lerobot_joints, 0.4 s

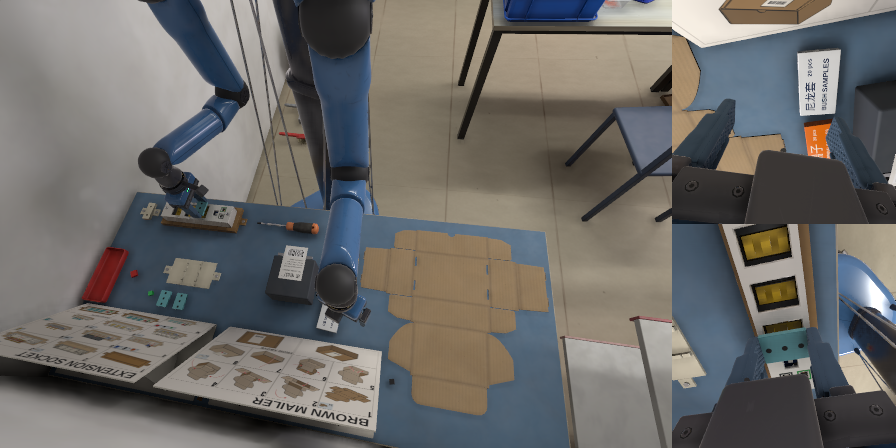R joints -5 -16 122 0 -106 74, 329 -195 79, 0 0 -100, -94 -35 0, 45. L joints 25 -1 113 0 -112 -25, 387 360 107, 0 0 -100, 0 -100 0, 94. Torso joints 744. Base. Camera 504 496 921, -34 -30 -89, -50 86 -10
{"right_j1.pos": -4.6, "right_j2.pos": -16.2, "right_j3.pos": 122.4, "right_j4.pos": 0.3, "right_j5.pos": -106.1, "right_j6.pos": 74.2, "right_grip.pos": 48, "left_j1.pos": 25.1, "left_j2.pos": -0.9, "left_j3.pos": 113.0, "left_j4.pos": 0.0, "left_j5.pos": -112.1, "left_j6.pos": -25.1, "left_grip.pos": 100, "t1.pos": 744.1, "forward.pos": 0.0, "left.pos": 0.0, "turn_left.pos": 0.0}

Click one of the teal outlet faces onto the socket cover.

{"right_j1.pos": -4.4, "right_j2.pos": -16.3, "right_j3.pos": 121.6, "right_j4.pos": 0.2, "right_j5.pos": -105.3, "right_j6.pos": 74.0, "right_grip.pos": 37, "left_j1.pos": 25.1, "left_j2.pos": -0.9, "left_j3.pos": 113.0, "left_j4.pos": 0.0, "left_j5.pos": -112.1, "left_j6.pos": -25.1, "left_grip.pos": 100, "t1.pos": 744.1, "forward.pos": 0.0, "left.pos": 0.0, "turn_left.pos": 0.0}
